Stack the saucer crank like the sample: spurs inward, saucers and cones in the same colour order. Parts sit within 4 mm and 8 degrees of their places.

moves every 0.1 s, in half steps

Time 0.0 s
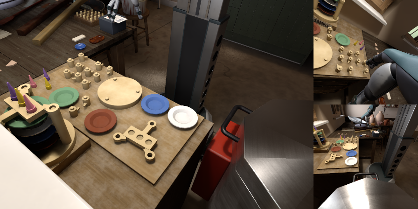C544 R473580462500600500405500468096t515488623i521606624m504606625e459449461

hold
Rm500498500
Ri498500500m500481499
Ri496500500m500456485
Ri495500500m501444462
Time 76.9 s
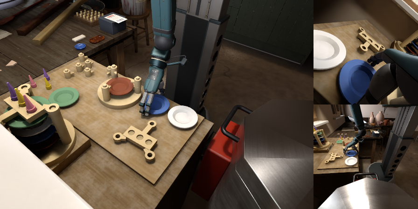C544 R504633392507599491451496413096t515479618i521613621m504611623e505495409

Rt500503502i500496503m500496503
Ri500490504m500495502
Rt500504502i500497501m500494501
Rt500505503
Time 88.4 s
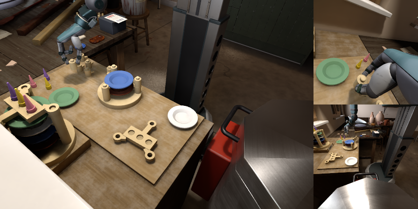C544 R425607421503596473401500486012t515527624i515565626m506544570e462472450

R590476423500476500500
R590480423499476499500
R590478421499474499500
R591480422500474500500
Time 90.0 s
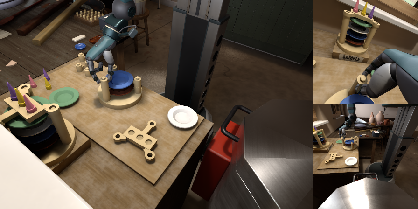C544 R458606394512596473410500457012t515527624i515565626m506544570e480469427

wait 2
Rt500501500i500499500
Rt500499500i500499500
Rt500498500i500502500
Rt500496500i500504500
Rt500495500i500505500
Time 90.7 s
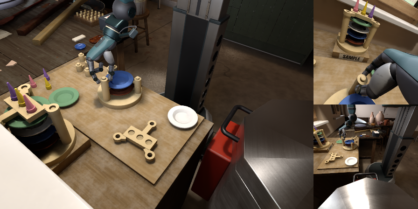C544 R458606394512596473410500457016t515524625i515567626m506544570e480469427

Rt500498500i500505500m500500501
Rm500500502
hold
R496490504500502500500t501500500m500500502
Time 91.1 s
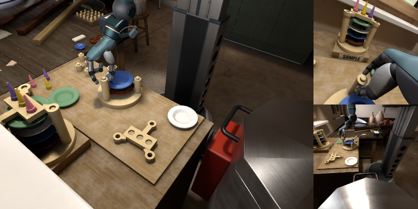C544 R458606394512596473410500457020t515523624i515571626m506544572e480469427

R489472515500504500500m500500502
R478472541499512499500t500499500m500500502
R461494574496524498500
R447516595495532497500m500500501
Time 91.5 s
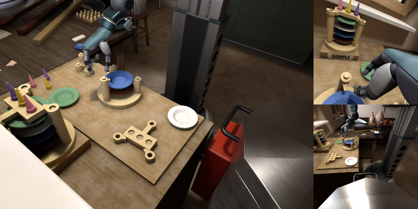C544 R452603405510595470405500468020t515522624i515571626m506543574e476465432

R441526603495534497500
R443526604494534500500
R444526606494536500500
R444524606494536500500
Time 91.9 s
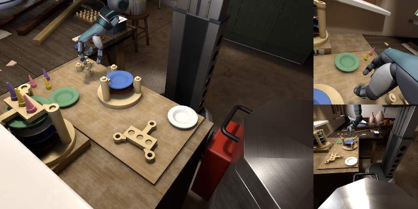C544 R440608425502593464400500494020t515522624i515571626m506543574e465471445

R442526607496536501500
R441526605496534501500
R443524604496534501500
R450524595496530501500
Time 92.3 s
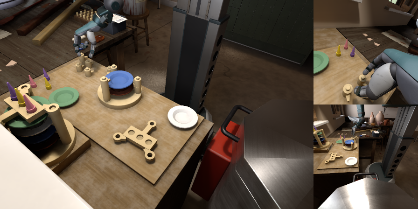C544 R428613446493592461402500519020t515522624i515571626m506543574e456478461

R461522574496524501500
R476518548499514501500
R489508523
hold
